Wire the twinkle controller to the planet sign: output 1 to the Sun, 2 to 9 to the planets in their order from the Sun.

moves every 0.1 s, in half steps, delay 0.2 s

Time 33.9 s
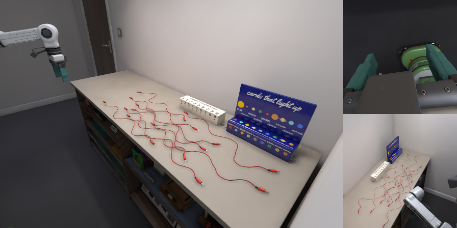C530 R351578489500600500573500432094e272530467

hold
R500494500
R500482500e500482500
R500464500e500464500
R499450498e500452500
R499446498e500452500
R500448500e500452500
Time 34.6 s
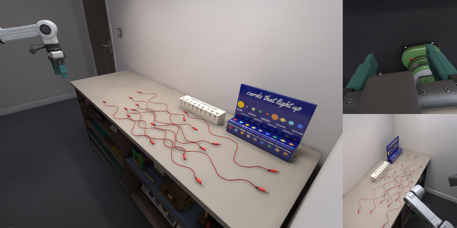C530 R351573489500600500573500432094e272526467

R500450500e500452500
R500454500e500454500
R500464500e500460500
R500480500e499474498
hold
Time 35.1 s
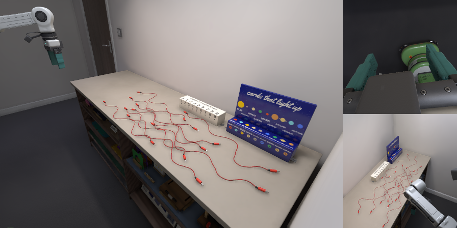C530 R351559489500600500573500432094e272511468

hold
hold
hold
hold
hold
R502498499
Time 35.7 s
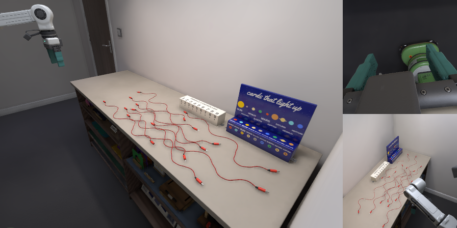C530 R351558489500600500573500432094e272510467

R508500499501504497500
R516502498500508496500e508512503
R524502495500512496500e513522506
R530504494501516493500e519532505
R536504494503520492500e521538504
R545506493503522490500e526544505
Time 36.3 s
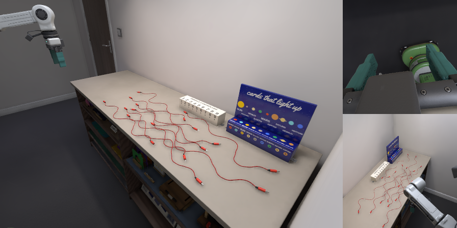C530 R355559489503600500569498427094e274512468

R552506490504524488500e532550504
R556508488505528485500e535556501
R559508487505530485500e539562500
R564508483505532485500e546566497
R567508479506532483500e551570492
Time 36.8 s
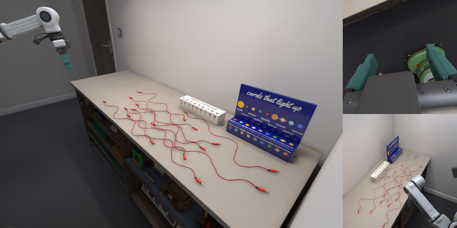C530 R369561486515599502548494412094e283527469

R566508478506534483500e552574485
R567512473506534483500e556578479
R568514471508534482500e559578474
R566516467508532482500e560578467
R561516465506532483500e562578460
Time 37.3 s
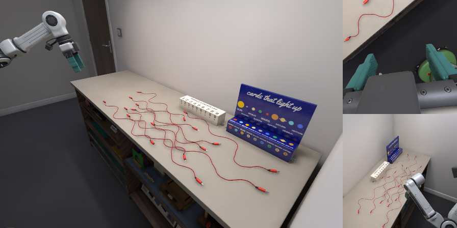C530 R385563480529596500521493402094e294543466

R558520462506530483500e562578451
R555526459507530484500e561576443
R551530456505528485500e560572435
R543534452504526488500e557568427
R538540450503524490500e555564422
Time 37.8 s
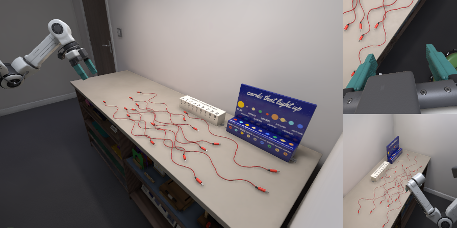C530 R402570469544590493489498401094e313567451

R533544448501522491500e550558415
R527548448500516494500e544552411
R518550449499508496500e539546409
R511554452496498501500e534540407
R502560456492486507500e528534404
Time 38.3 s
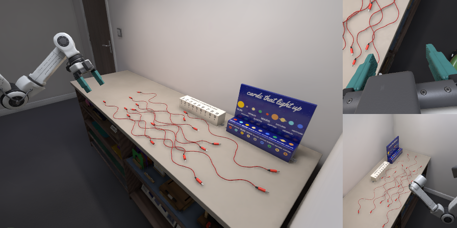C530 R409581457548587486473500404094e324579434

R490566463488472513500e520528406
R475570471487458520500e511522409
R461570479486450525500e501516418
R450568483487446527500
R441566487488444529500
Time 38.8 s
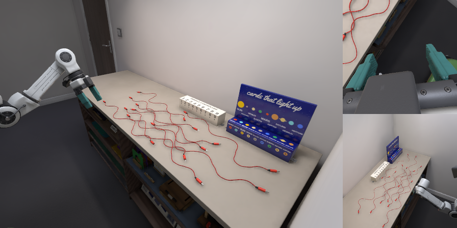C530 R406598448541590488497489401094e330588409

R434560490490446530500e483504442
R430554492495450530500e478502451
R430550492496454527500e477502458
R432544493497458525500e476500462
R437536493501464523500e478498468
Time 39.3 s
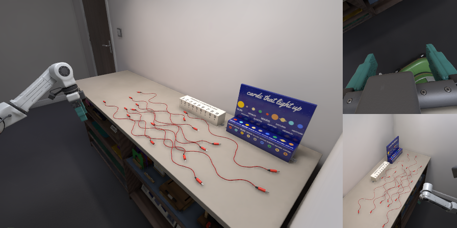C530 R390614445521598496546487412094e326590392

R441528493502472521500e479498474
R450522494500478517500e482500481
R460516497501482513500
R473510498501488508500
R485506500500492506500
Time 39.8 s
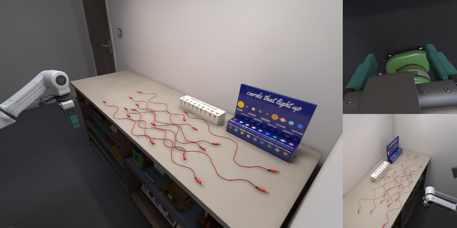C530 R374623443502600499571498430094e320589383

hold
R500500500
hold
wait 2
B502499500
B505498499
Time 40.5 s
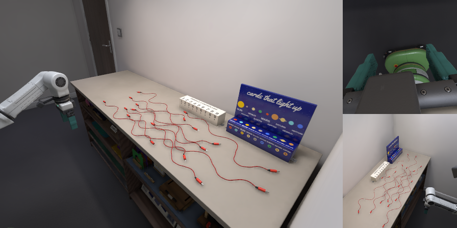C530 R372623443500600500574500432094e319589382

B508497499
B511496499
B515495498
B518494497
B521492497
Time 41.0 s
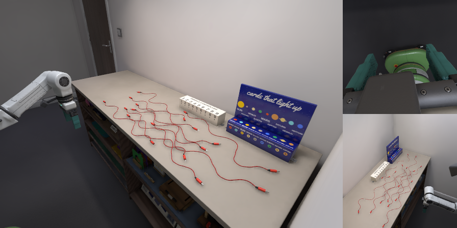C530 R376623445500600500573500432094e323589384

B523491497
B526490497
B529490497
B531489496
B533488495
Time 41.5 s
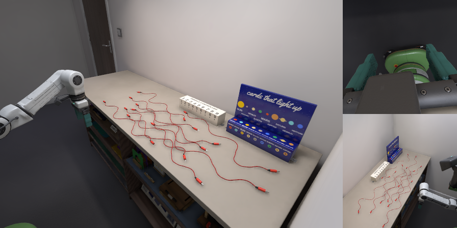C530 R389623450500600500573500431094e334589389

B536487495
B538486496
B539485495
B540485495
B542485495
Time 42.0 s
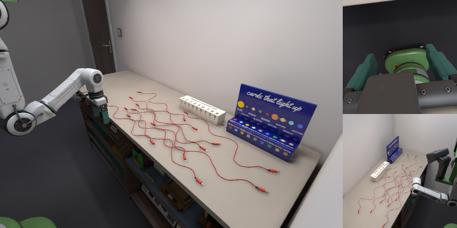C530 R410623457500600500572500430094e353589397

B543484495
B543484494
B544484494
B545484494
B545483494
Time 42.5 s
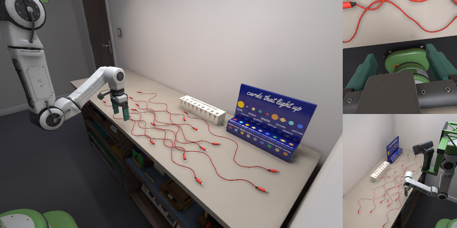C530 R437623466500600500570500428094e382589408

B544483494
B543484495
B543485495
B542485494
B541485494
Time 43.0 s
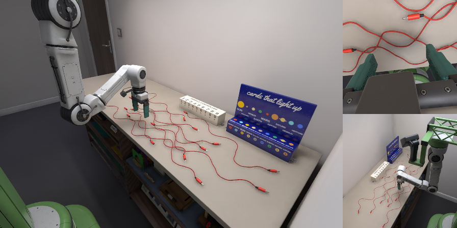C530 R461623473500600500568500427094e401589415

B540485495
B538486496
B536486496
B534487495
B532488495
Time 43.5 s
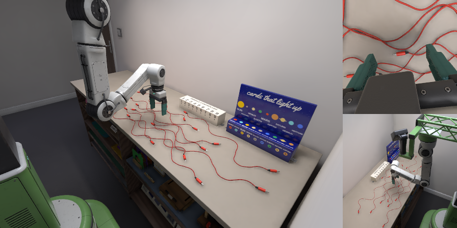C530 R484623479500600500567500426094e424589423

B530489496
B528490497
B525491497
B522492497
B519493498
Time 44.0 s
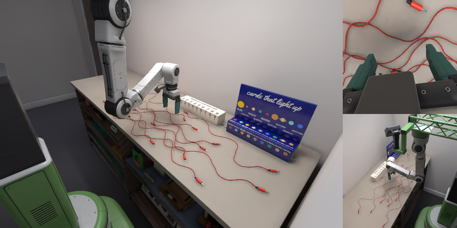C530 R503623484500600500566500425094e442589429

B516494498
B512496498
B509497499
B506498499
hold
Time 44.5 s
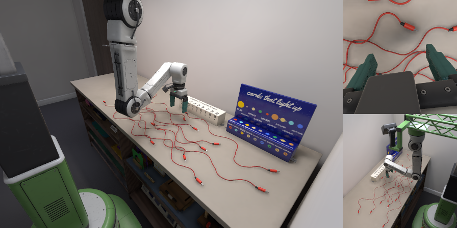C530 R512623486500600500565500424094e452589432

hold
hold
hold
R503500507500484500460
R506502515500468500460
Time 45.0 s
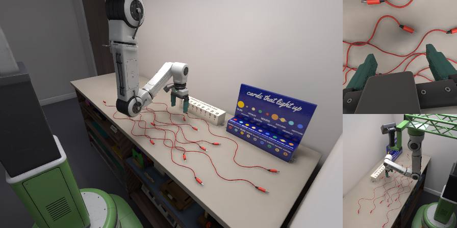C530 R513623487500600500565500424094e454589432

R508502520500462500460
R507502519500462500500
R507502519500462500460
R509502518500462500460
R507502519500462500460
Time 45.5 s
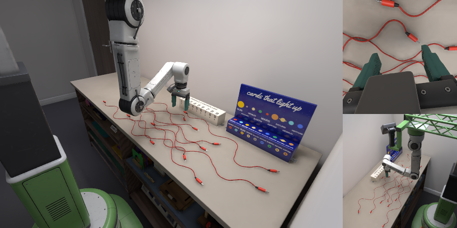C530 R515624491500600500584500445074e456590435

R507502519502462499460
R509504518502462499461
R509504518500462500500
R509506518500462500500
R509506518500462500500
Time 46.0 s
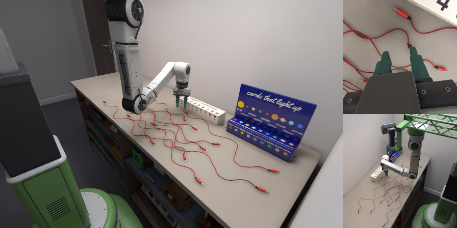C530 R517625495500600500597500478033e459590439

R509506516500462500500
R509506516500462500500
R509508516500464500500
R509510516500464500500
R510510515502462499500
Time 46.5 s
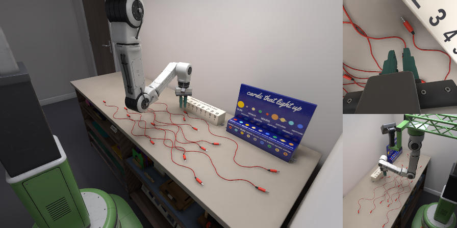C530 R520627500500600500599500512015e461590443

R510510515502462499500
R510514515500466500500
R512518514500472500500
R515522516500484500500
R517524515
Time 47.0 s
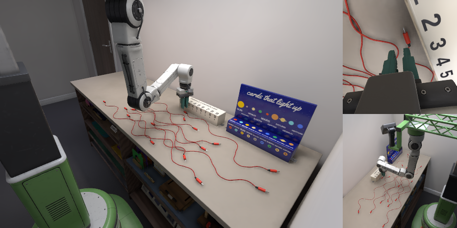C530 R523631504500600500589500546015e464589447

R510518509
hold
hold
R500498500
hold
R502504499503496497500
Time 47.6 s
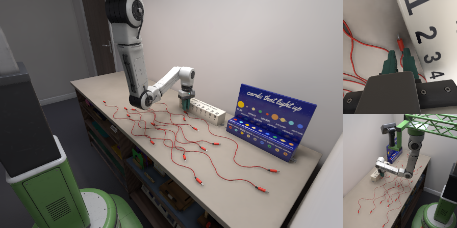C530 R525634506500600500588500548015e465589449

R504514500506490489500
R504522500507488486500
R503524501507488486500
R503524501506490489500
R500522500
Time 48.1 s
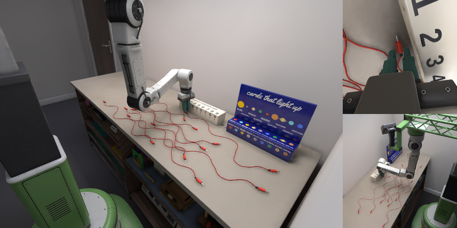C530 R526638507508600505584491554015e462590444

R500516500
hold
hold
R500500500500500500485
hold
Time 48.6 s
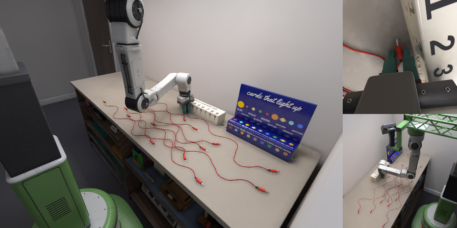C530 R526642507510599507582488556015e461590443

hold
hold
hold
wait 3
R496484495500502500500
R491472493500506500500
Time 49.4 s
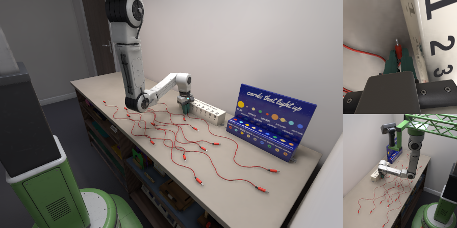C530 R526642507510599506582488556010e461590443

R490468491501518502500
R490472491499528503500
R490474491499534503500
R491474493499536503500
R489474494499538503500
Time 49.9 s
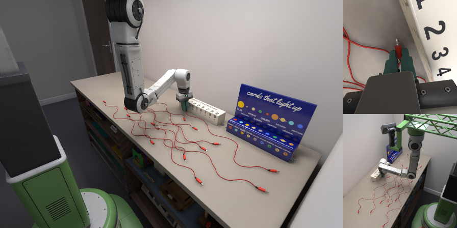C530 R524635505510599505591489540010e460590442

R486474497500538504500
R484476498500536504500
R482478499500536504500
R481480501499536503500
R478484504499536503500
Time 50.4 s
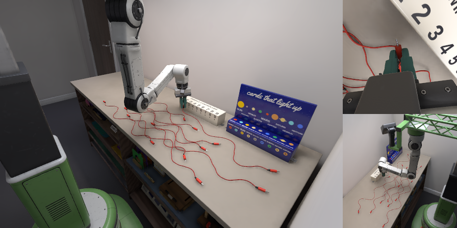C530 R520628504508600501599492507010e460590442

R474488506500536504500
R475490508501536504500
R474494510501536504500
R475498512501536504500
R476500514501536504500
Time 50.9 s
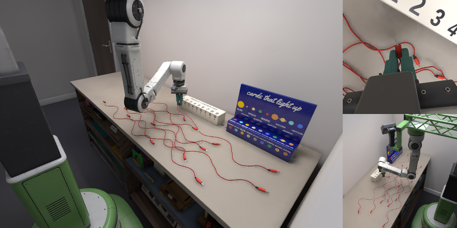C530 R514625505505600499597495478010e460590443

R479502517501536502500
R482508520501536502500
R485512521501536504500
R491514521503536503500
R497516520503536503500
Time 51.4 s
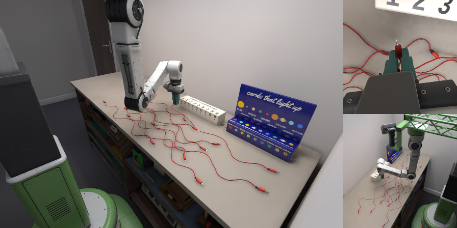C530 R509626510503600499585497447010e460590444

R504518522503534501500
R507520523503528501500
R511520522501516502500
R511518517
R508512510
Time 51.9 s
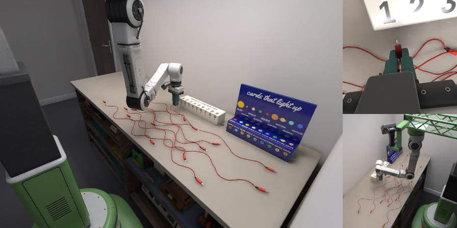C530 R509631515500600500566500425010e462589447

hold
R500500500
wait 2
R505498507
R512498513
R513498512
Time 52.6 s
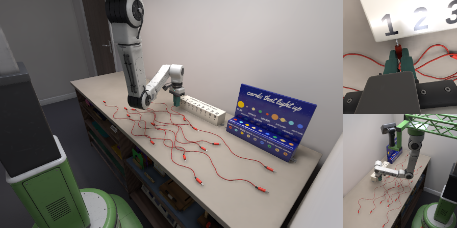C530 R510633517500600500566500424010e463589449

R510498509
R507500508501500497500
R510500509
hold
hold
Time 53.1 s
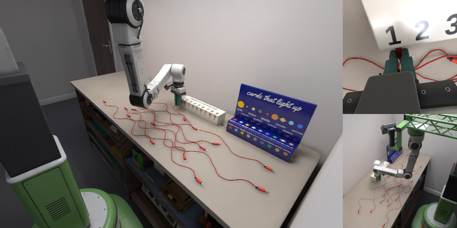C530 R513633519500600500566500425010e464589452

hold
R514496514505500496500
R524494523506500493500
R527492524506500493500
R527492524508502493500
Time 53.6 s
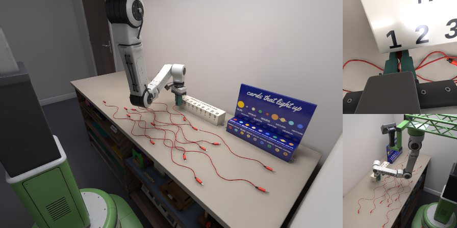C530 R514634521501600500566500425010e465589453

R524492523
R524492523
hold
hold
R511496511507500495500
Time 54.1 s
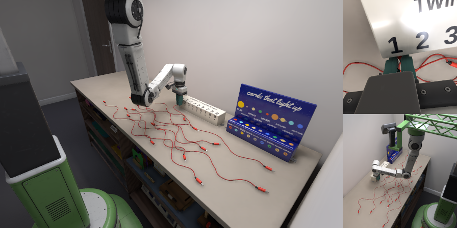C530 R515634521500600499565499424010e466588455

R500500500502500499500
R497500499
hold
R499500498
hold
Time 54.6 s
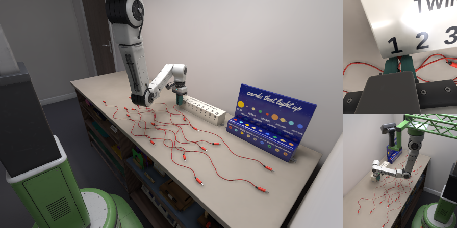C530 R515634521500600500565500424010e466588454

hold
R497500499500500500515
hold
hold
hold
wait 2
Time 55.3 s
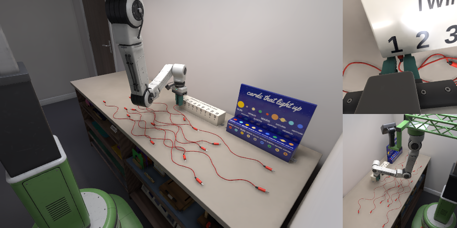C530 R515634521501600500565500424025e466589454

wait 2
R493490494
R486480486
R478470479
R474468478
R477472479
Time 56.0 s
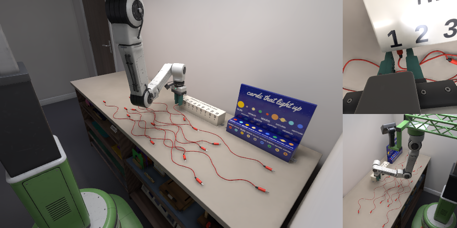C530 R513631519501600500565500424025e464589451

R483478485
R491488493
R497496497
hold
hold
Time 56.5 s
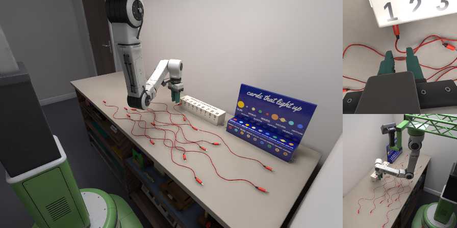C530 R508626516501600500565500424025e462589448

hold
B500496500
B500485500
B500472500
B501463500
B501463501
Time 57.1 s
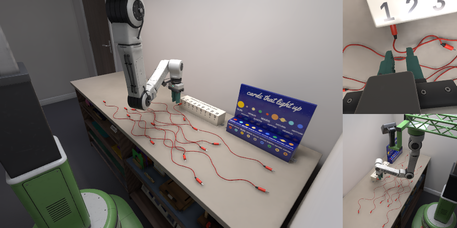C530 R510626514501600500565500424025e464589446

B500471501
B500486500
hold
hold
hold
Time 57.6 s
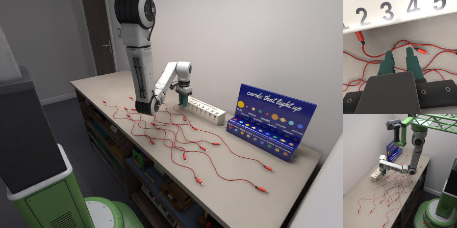C530 R520626502501600500566500424025e474589434

hold
hold
R512500482500504500500
R526500464500508500500
R544500439500514500500
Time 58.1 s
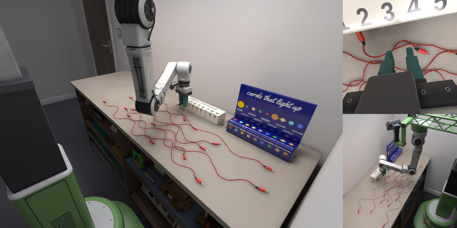C530 R520626502501600500565500424025e474589434

R557498423500518500500
R565498409500520500500
R567498409500520500500
R569500408500518500500
R569500408500518500500
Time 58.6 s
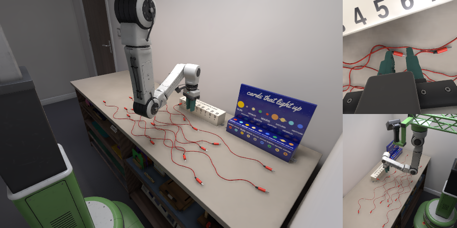C530 R534625483500600500554500416025e473590428

R567500409500520500500
R567500409498520501500
R567500409497520499500
R567498409499520498500
R567498409500520500500
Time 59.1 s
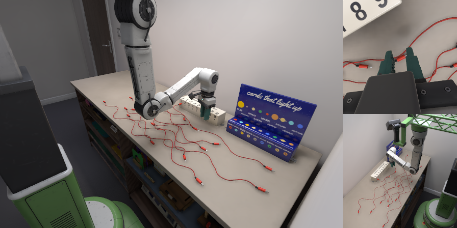C530 R551626459500600500538500408025e477590429

R569500408500520500500
R569500408499520498500
R567500409499520498500
R567498409498520501500
R567498409498520501500
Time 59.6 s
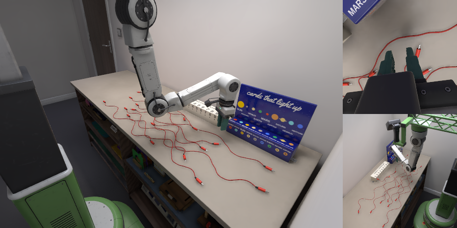C530 R567626437500600501523501403025e486588433

R567498410499520498500
R569500410499520498500
R569500410497520499500
R569498410497520499500
R569498408499520498500
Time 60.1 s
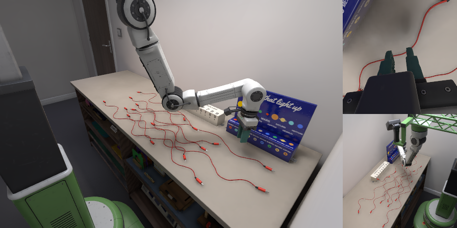C530 R586626410500600501503501400025e510581436

R567502410500520500500
R559518420498518501500
R550532437497516499500
R531540464499514498500
R514538488499510498500
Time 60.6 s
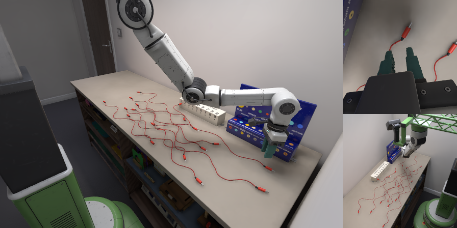C530 R602628388499600500485500401025e531568427

R504524499
hold
hold
hold
R499500503500514500500
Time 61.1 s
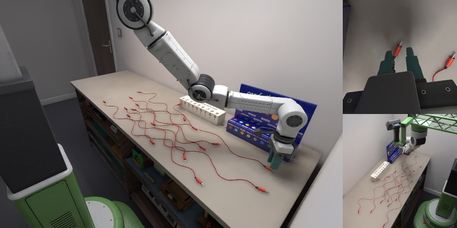C530 R605635384500600500480500402025e533566425

R496500506500526500500
R497500508500532500500
R496500506500532500500
R498500505500532500500
R496500506500532500500
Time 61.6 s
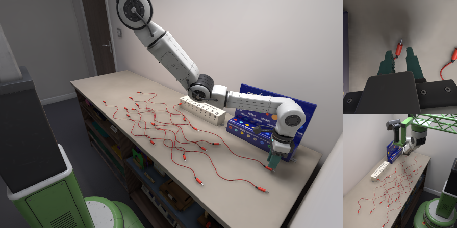C530 R605635385500600500462500407025e532567426

R497498508500532500500
R496498506500532500500
R496500506500532500500
R496500506500528500500
R497500503500518500500
